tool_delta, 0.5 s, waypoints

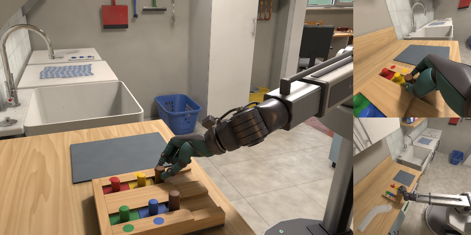R -33 395 629, -64 68 -36, -50 0 87, 2, tips 17 31 122, 16 64 123, 7 32 70, -8 29 64, -17 31 57. Base. Camera 1339, 0 38 93, 100 0 0

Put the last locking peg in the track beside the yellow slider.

R500500500500500500515t498488500i501506500m500500501r500500498l501500501 B500500500
